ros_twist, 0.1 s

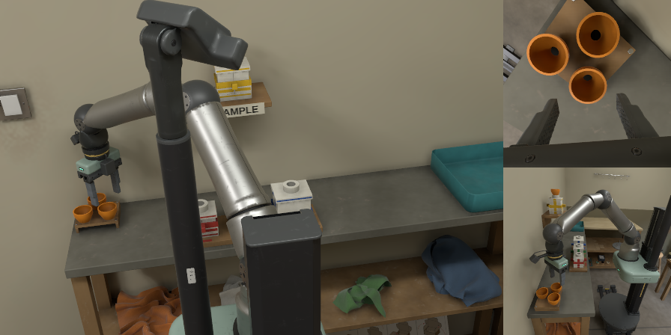R 528 366 102, 0 -1 -100, 71 -70 0, 66. Base. Camera -904 127 936, 87 -10 -49, -14 -99 -6

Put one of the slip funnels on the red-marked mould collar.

twist: {linear: {x: 0.022, y: 0.013, z: -0.081}, angular: {x: 0.05, y: -0.01, z: 0.05}}
gripper: {position: 0.066}
cmd_vel: {linear: {x: 0.000, y: 0.000}, angular: {z: 0.00}}
